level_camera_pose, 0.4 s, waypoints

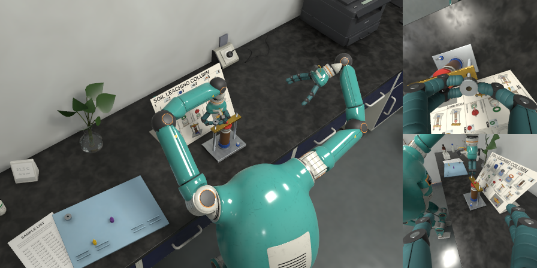R 458 1322 1393, -80 55 -25, -32 -4 95, 126, tips 0 -75 146, 12 74 147, -12 74 147. L 94 1436 1294, 0 100 1, -96 0 -30, 21, tips 0 20 129, 12 -18 131, -12 -18 131. Base. Camera 2467, 2 76 65, 100 -2 0
R615830598420555475468496595126t500500500i500500500m500500500 L523859574500600501404500470021t500500500i500500500m500500500 B500500500

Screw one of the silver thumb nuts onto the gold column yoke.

L524861573500600501405500470006t500495498i500504498m500506498
